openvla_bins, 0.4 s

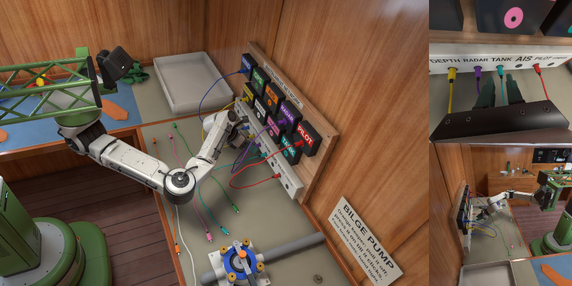R 166 22 1301, 74 44 51, 32 44 -84, 27. Base. Camera 1865, 5 -70 -71

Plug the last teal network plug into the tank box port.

64 127 92 139 168 164 72 128 128 128
